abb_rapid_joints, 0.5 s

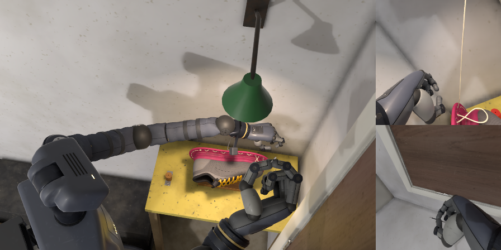R joints 106 52 -24 111 50 -68 147, 393 -261 944, 44 69 58, 83 -56 5, 0, tips 16 39 106, 19 50 108, 6 44 69, -10 41 61, -21 40 55. L joints 55 10 -40 61 48 -32 -7, 773 11 240, 44 -34 -83, -71 43 -55, 5, tips 17 -33 106, 18 -62 108, 6 -43 74, -10 -40 66, -22 -39 59. Torso joints 768. Base. Camera 119 -448 1487, 28 47 -83, 87 -50 1
T_ROB_R: MoveAbsJ [106.4,51.7,-24.2,111.3,49.7,-67.7,146.8], vmax, fine, tool0;
T_ROB_R: g_MoveTo 0.0;
T_ROB_R: Set_thumb [15.9,39.3,106.1];
T_ROB_R: Set_index [19.4,50.3,108.1];
T_ROB_R: Set_middle [6.0,43.9,68.6];
T_ROB_R: Set_ring [-10.1,41.0,61.2];
T_ROB_R: Set_little [-21.1,40.1,55.1];
T_ROB_L: MoveAbsJ [55.1,10.1,-40.3,60.7,48.1,-32.4,-6.9], vmax, fine, tool0;
T_ROB_L: g_MoveTo 4.7;
T_ROB_L: Set_thumb [17.5,-32.8,106.2];
T_ROB_L: Set_index [17.9,-61.6,108.1];
T_ROB_L: Set_middle [6.2,-43.3,73.7];
T_ROB_L: Set_ring [-9.7,-39.9,66.3];
T_ROB_L: Set_little [-21.5,-38.6,59.4];
Set_torso [768.3];
Set_base [0.0,0.0,0.0];

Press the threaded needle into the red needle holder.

T_ROB_R: MoveAbsJ [107.5,50.4,-23.6,110.0,47.3,-67.3,148.3], vmax, fine, tool0;
T_ROB_R: Set_thumb [18.1,43.4,104.3];
T_ROB_R: Set_index [19.6,45.7,105.0];
T_ROB_R: Set_middle [5.9,43.9,68.8];
T_ROB_R: Set_ring [-10.3,41.0,61.2];
T_ROB_R: Set_little [-21.1,40.2,54.9];
T_ROB_L: g_MoveTo 4.9;
T_ROB_L: Set_thumb [17.5,-32.9,106.2];
T_ROB_L: Set_index [18.3,-61.0,108.0];
T_ROB_L: Set_middle [6.1,-43.6,73.9];
T_ROB_L: Set_little [-21.2,-38.6,59.2];
